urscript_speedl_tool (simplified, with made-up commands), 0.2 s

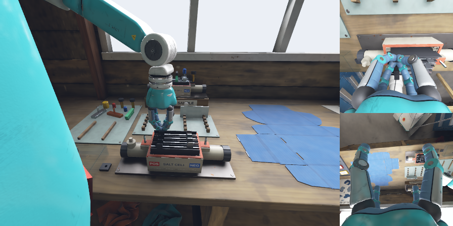R 254 -153 140, 0 100 0, -61 0 79, 126, tips 0 -73 123, 72 0 123, 0 72 123, -72 0 123. L -24 235 350, 0 100 -2, 75 1 66, 0, tips 0 6 122, 7 0 122, 0 -6 123, -6 0 123. Base. Head 53 28. Camera 328, 0 47 88, 100 0 0

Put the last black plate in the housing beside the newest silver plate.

right: speedl(in_tool([0.000, 0.000, 0.000, 0.00, 0.00, 0.00]), a=5)
right: rq_move(0)
right: set_thumb([0.000, 0.000, 0.000])
right: set_index([0.000, 0.000, 0.000])
right: set_middle([0.000, 0.000, 0.000])
right: set_ring([0.000, 0.000, 0.000])
left: speedl(in_tool([0.002, 0.005, 0.023, 0.00, 0.00, 0.00]), a=5)
left: rq_move(255)
left: set_thumb([0.000, 0.079, 0.067])
left: set_index([0.107, 0.005, 0.112])
left: set_middle([0.000, -0.111, 0.119])
left: set_ring([-0.110, 0.005, 0.129])
set_base([0.000, 0.000, 0.00])
set_head([0.00, 0.00])
